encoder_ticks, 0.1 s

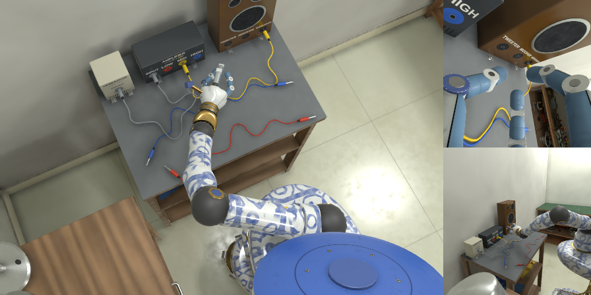R joints -70 63 -53 108 98 -28 38, 641 79 121, 79 -56 -26, -39 -78 49, 26, tips 0 -22 147, 18 10 146, -18 11 147. Torso joints 552. Base. Camera -1 332 1570, 27 -11 -96, -36 -93 0
1256,2766,1446,3279,3162,1728,2480,26,0,-22,147,18,10,146,-18,11,147,552,0,0,2048

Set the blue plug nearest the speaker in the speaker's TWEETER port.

1288,2760,1486,3257,3275,1638,2396,26,0,-22,147,18,11,147,-18,10,147,552,0,0,2048
